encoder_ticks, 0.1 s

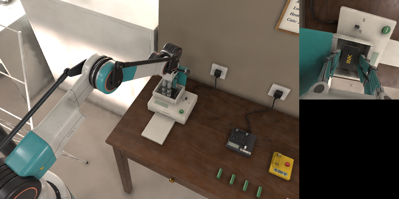R joints -37 75 123 0 89 -98, 698 511 879, 0 0 -100, -71 -71 0, 61. Torso joints 233. Camera 345 -337 1932, 17 60 -78, 96 -29 -1
1624,2900,3443,2049,3063,938,61,233

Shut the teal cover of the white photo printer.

1623,2848,3426,2052,3047,938,21,233
